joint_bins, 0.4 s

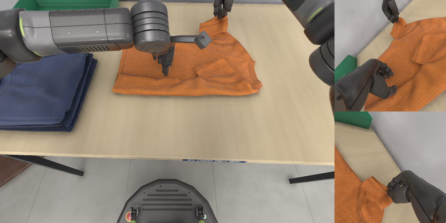R joints 97 21 -77 39 87 -59 -13, 757 -197 62, 1 0 -100, 89 46 1, 0, tips 16 50 121, 21 58 126, 4 52 124, -13 49 122, -27 51 109. L joints 101 22 -92 105 57 -79 78, 527 1 41, -4 1 -100, -99 15 4, 28, tips 15 -25 124, 21 -68 125, 4 -69 125, -12 -69 122, -28 -71 109. Torso joints 174. Base. Head 0 52. Camera 154 -1 436, 47 0 -88, 0 -100 0

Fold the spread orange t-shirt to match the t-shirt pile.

128 128 128 128 128 128 128 0 128 128 128 128 128 128 128 128 128 128 128 128 128 128 128 132 129 132 126 134 125 123 77 128 128 128 128 128 128 128 128 128 128 127 128 128 128 128 128 128 128 128 128 128
